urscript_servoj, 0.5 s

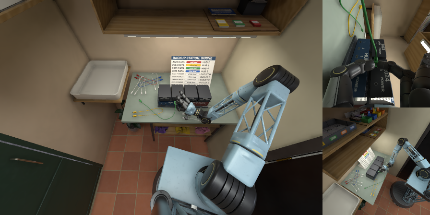R joints 21 70 21 120 92 72 172, 590 266 104, 23 97 3, 1 -4 100, 3, tips 0 -15 157, 30 124 157, 0 11 159, -30 121 160. Torso joints 596. Base. Camera 8 222 895, 53 16 -83, 28 -96 0
servoj([0.3700, 1.2201, 0.3659, 2.0951, 1.6107, 1.2630, 3.0025])
rq_move(250)
set_thumb([0.000, -0.015, 0.157])
set_index([0.030, 0.124, 0.157])
set_middle([0.000, 0.011, 0.159])
set_ring([-0.030, 0.121, 0.160])
set_torso([0.596])
set_base([0.000, 0.000, 0.0000])

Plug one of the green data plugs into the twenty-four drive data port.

servoj([0.4074, 1.2301, 0.4023, 2.0892, 1.5778, 1.2277, 3.0080])
rq_move(255)
set_thumb([0.000, 0.002, 0.146])
set_index([0.030, 0.126, 0.156])
set_middle([0.000, -0.016, 0.140])
set_ring([-0.030, 0.126, 0.155])
set_base([0.000, 0.000, 0.0007])
